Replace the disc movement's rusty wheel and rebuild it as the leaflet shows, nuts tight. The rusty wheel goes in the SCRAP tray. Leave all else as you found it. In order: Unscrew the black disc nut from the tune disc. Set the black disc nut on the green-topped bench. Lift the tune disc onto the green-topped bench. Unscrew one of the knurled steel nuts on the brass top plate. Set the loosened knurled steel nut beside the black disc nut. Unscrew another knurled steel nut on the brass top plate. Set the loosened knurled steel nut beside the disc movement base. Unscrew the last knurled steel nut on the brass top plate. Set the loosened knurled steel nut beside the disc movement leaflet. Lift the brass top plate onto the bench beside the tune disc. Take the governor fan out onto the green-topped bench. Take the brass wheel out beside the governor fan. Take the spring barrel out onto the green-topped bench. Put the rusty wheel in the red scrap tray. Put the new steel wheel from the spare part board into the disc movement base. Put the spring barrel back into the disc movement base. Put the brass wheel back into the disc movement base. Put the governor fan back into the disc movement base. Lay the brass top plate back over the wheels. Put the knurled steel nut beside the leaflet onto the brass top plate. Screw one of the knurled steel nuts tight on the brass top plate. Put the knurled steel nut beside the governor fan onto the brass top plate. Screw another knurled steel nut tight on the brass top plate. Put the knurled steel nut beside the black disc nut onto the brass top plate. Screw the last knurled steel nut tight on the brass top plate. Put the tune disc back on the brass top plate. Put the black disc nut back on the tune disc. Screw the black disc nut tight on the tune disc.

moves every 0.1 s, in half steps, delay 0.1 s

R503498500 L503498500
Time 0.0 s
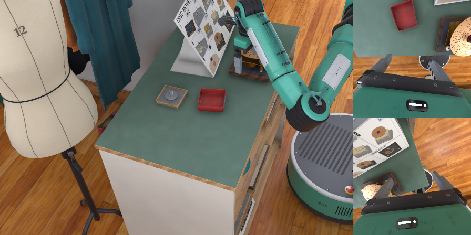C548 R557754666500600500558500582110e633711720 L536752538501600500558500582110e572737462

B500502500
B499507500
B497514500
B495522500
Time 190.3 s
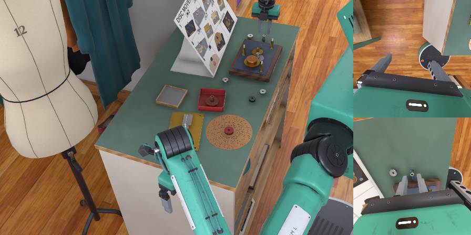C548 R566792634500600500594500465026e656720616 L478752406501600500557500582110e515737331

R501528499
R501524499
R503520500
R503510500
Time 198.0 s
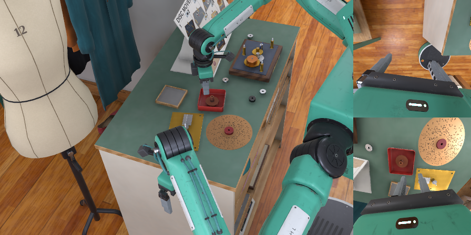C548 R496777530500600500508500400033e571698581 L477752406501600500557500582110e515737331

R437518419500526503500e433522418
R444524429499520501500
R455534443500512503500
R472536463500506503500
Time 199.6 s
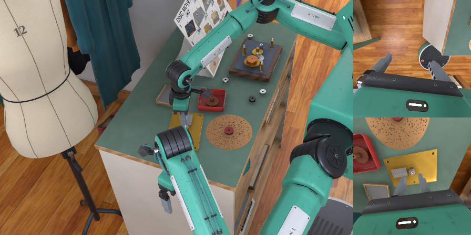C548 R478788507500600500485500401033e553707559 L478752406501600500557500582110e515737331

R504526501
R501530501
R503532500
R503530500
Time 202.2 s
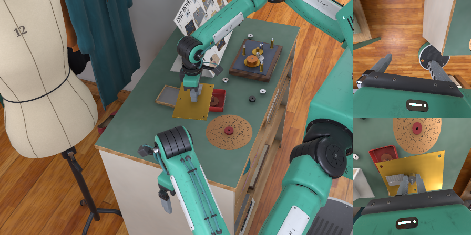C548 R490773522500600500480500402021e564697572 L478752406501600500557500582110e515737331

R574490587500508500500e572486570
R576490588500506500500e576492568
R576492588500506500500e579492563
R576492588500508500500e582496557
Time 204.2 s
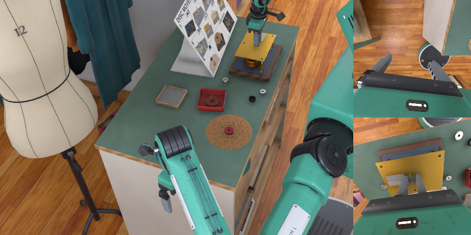C548 R553778599500600500460500408021e644704613 L478752407501600500557500582110e515737331

hold
hold
hold
R501500499
R503506497501498501500
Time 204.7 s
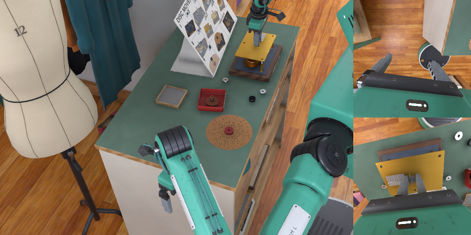C548 R553778599500600500460500408021e644703613 L478752407501600500557500582110e515737331

R504510499
R504508499e494514503
R501502499
R501496499500500500500
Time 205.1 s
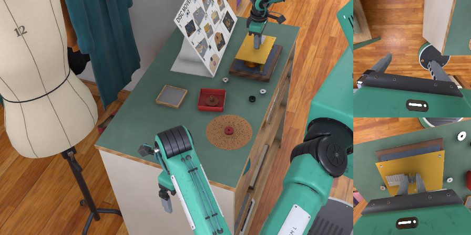C548 R554782599500600500461500408021e644705614 L478752407501600500557500582110e515737331

hold
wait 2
R503498500
R503502500
R501502499
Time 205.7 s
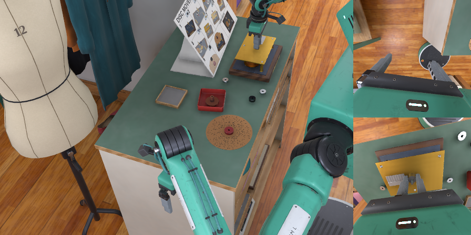C548 R554782599500600500461500408021e644706614 L478752407501600500557500582110e515737331

R501502499
hold
hold
R504502499500500500513
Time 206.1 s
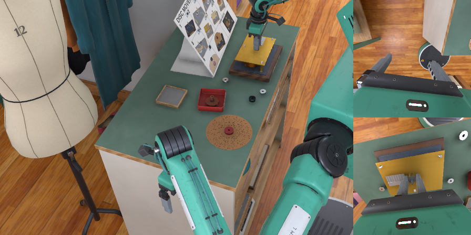C548 R553783599500600500461500408021e643706614 L478752406501600500557500582110e515737331

hold
R503502500
hold
R503492500
R503480500
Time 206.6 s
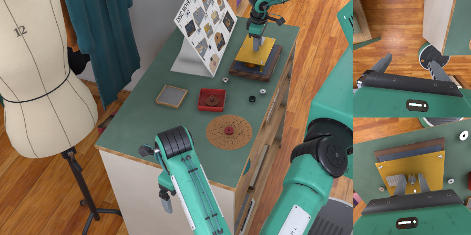C548 R553784599500600500461500408034e643707614 L478752406501600500557500582110e515737331

R501462499
R501442499500498500500
R494428494500484500500
R482422484500460500500
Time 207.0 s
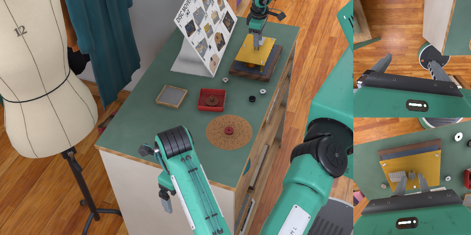C548 R553776599500600500462500408034e645705614 L478752406501600500557500582110e515737331

R463444469500438500500e458472491
R442488453500426500500e428482493
R431526444500420500500e412498494
R431546444500420500500e410510494
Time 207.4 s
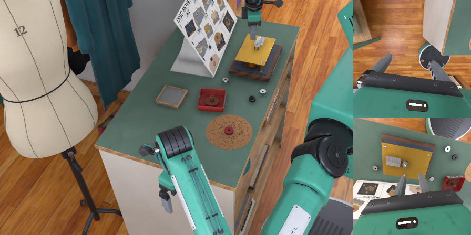C548 R545765592500600500503500400034e636700612 L478752406501600500557500582110e515737331

R435552446499422501500e411520492
R437556447499420501500e411526490
R441558452499420501500e417530487
R445562456499420501500e421536485
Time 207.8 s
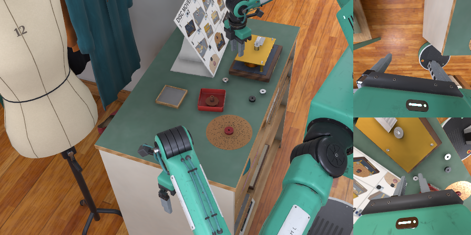C548 R530777580501600500560500420034e616703610 L478752406501600500557500582110e515737331

R456564464499432501500e438538488
R475562477499452501500
R489552489500472503500
R497534497500488503500
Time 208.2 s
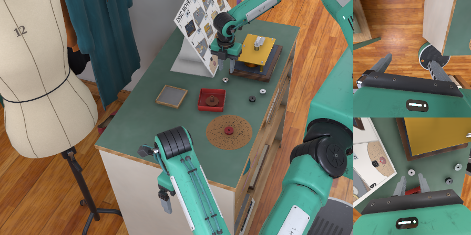C548 R520791572501600500591499460034e603711608 L477752406501600500557500582110e515737331

R503516500
R503506500
hold
hold
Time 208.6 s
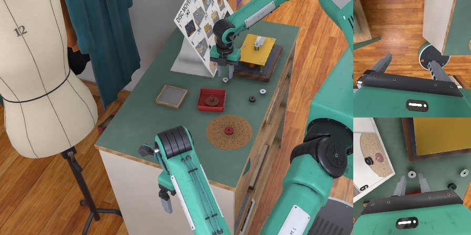C548 R519796572500600500594500465034e601714608 L478752406501600500557500582110e515737331

hold
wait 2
R504512501
R504526501
R504532501
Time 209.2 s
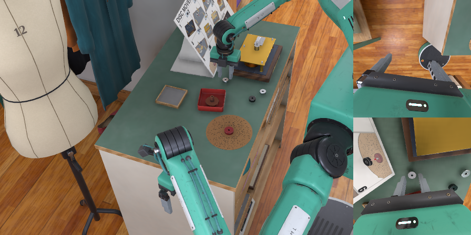C548 R519798572500600500593500465034e601714608 L478752406501600500557500582110e515737331

R503528500
R503516500
R503504500
hold
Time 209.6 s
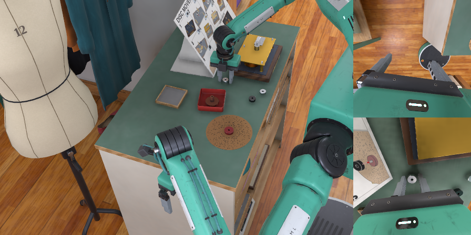C548 R519803572500600500593500464034e600717608 L478752406501600500557500582110e515737331

R503498500500500500466
hold
hold
hold
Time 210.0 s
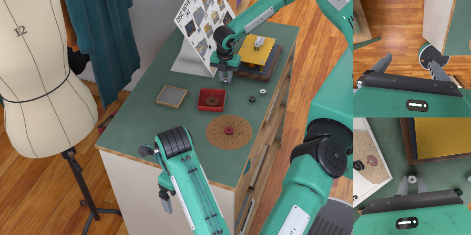C548 R519803572500600500593500464023e600717608 L478752406501600500557500582110e515737331

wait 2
R503484500500496500500
R503468503500486500500
R507442510500458500500e516472502
R515424518500430500500
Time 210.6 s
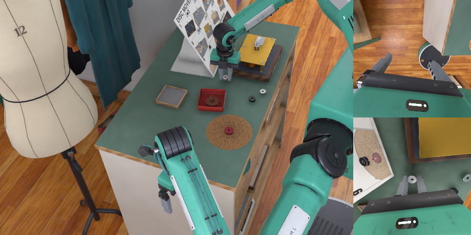C548 R519799572500600500596500473023e601716608 L477752406501600500557500582110e515737331

R528420534500414500500
R539428554499408499500
R548442568497406500500e566492519
R555460578499406501500e572498519
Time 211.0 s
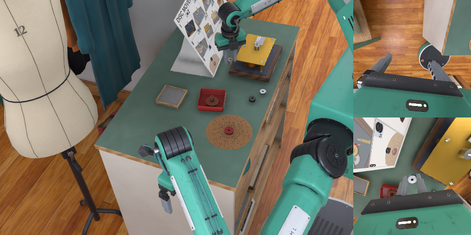C548 R526782581500600500592500538023e611711611 L478752406501600500557500582110e515737331

R558470581500406500500
R556478580501410499500
R549496570500426500500
R538512553500448500500
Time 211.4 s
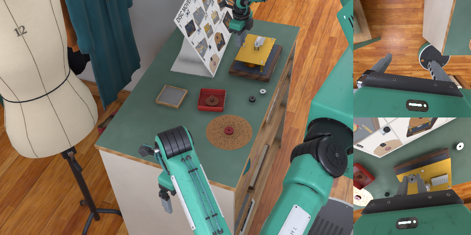C548 R537776599500600500548500588023e628712615 L478752406501600500557500582110e515737331

R522520528501472499500
R508520509
R501512501
R501502499
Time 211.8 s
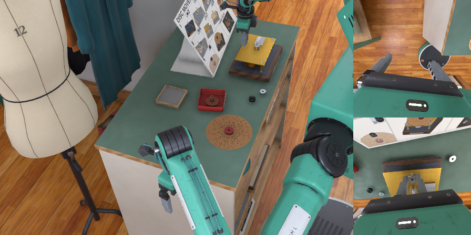C548 R541781604501600500531500595023e633715616 L478752406501600500557500582110e515737331

hold
hold
hold
R500506500
R500514500
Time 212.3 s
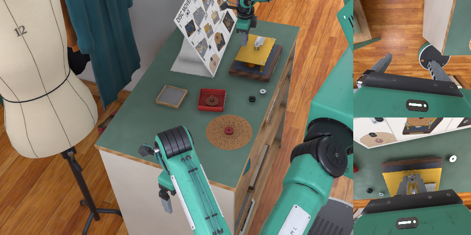C548 R541781604501600500531500595023e633716616 L478752406501600500557500582110e515737331

R501516499e494502500
R501514499e497502500
Re497500500
hold
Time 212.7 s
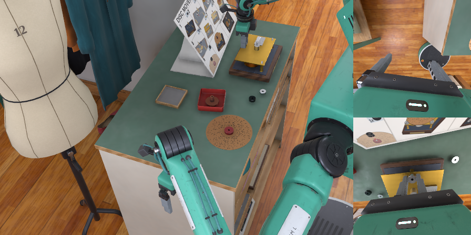C548 R541784604501600500531500595023e633716616 L478752406501600500557500582110e515737331

hold
hold
R503500500
R503500500499506501500
R503502500500546500500
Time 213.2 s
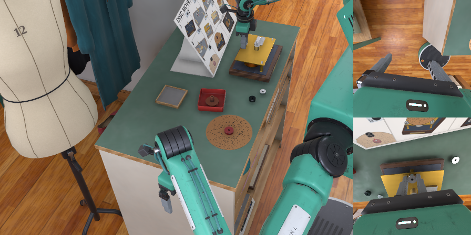C548 R541785604500600500531500595023e633716616 L478752406501600500557500582110e515737331

R503502500500588500500
R501502499500606500500e496494499
R501502499500610500500
R501502499500608500500e496494499
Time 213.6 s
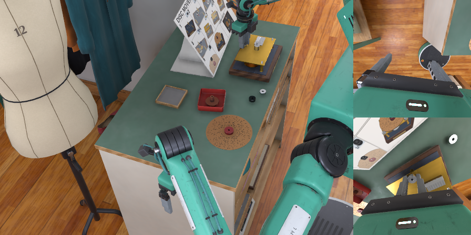C548 R541785604500600500576500565023e633715616 L478752406501600500557500582110e515737331

R501502499500610500500
R501502499500610500500e496494499
R501502499501610499500
R501502499501610499500e494490497
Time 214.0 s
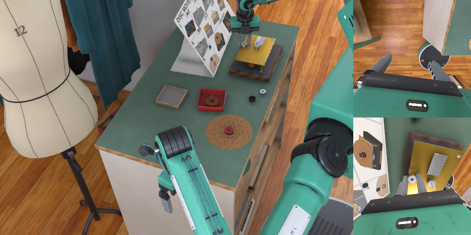C548 R541785604500600499599500487023e633714616 L478752406501600500557500582110e515737331

R501502499500610500500
R501502499500610500500
R501502499500610500500e494488497
R501502499500610500500
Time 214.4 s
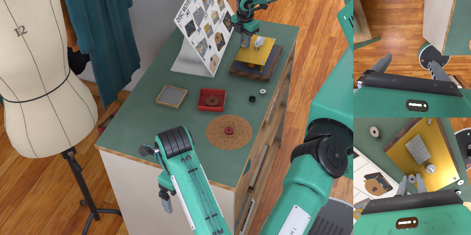C548 R541785604500600500557500418023e632713615 L478752406501600500557500582110e515737331

R501502499501610499500
R501502499501610499500
R501502499500608500500e494490497
R501502499500608500500
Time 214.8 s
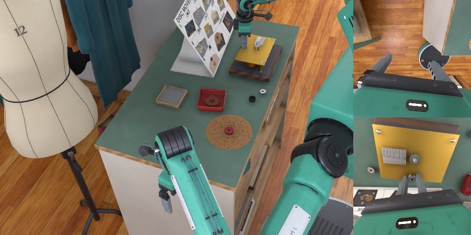C548 R541785604500600500477500403023e632710615 L478752406501600500557500582110e515737331

R501502499501610499500
R501502499501612499500e490486496
R501502499501610499500
R501502499501608499500
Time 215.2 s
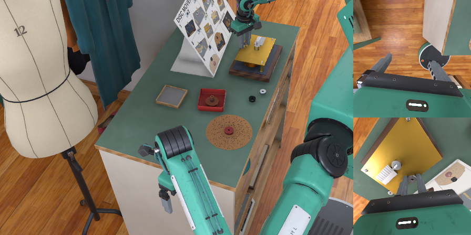C548 R541785604500600500413500452023e631708614 L478752406501600500557500582110e515737331

R501502499501610499500e493488496
R503502500500610500500
R503502500500608500500
R503502500501610499500e489484494
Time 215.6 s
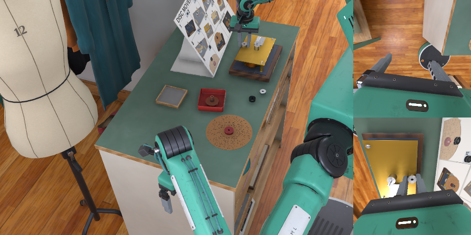C548 R541785604500600500405500532023e631705614 L478752406501600500557500582110e515737331

R501502499499602499510
R501502499500564500508
R503500500500514500500
R503496500500456500500
